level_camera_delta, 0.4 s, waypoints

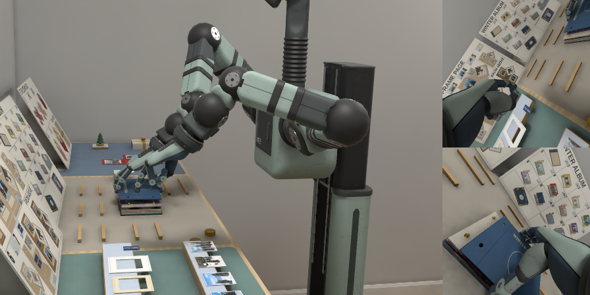R -203 429 1544, -4 100 7, -97 -2 -23, 81, tips 12 -18 99, 18 97 99, 4 97 101, -10 98 98. L -111 335 1199, -1 100 1, 100 1 -8, 0, tips 28 -66 79, 24 -93 102, 4 -34 54, -9 -32 49. Base. Camera 469, 1 19 98, 100 -3 0

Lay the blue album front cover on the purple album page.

R504502483500500501500t500516505i500490504m500495501r500499500 L500500500500500500500t500500501i500501500m500500500r500500500 B500500500
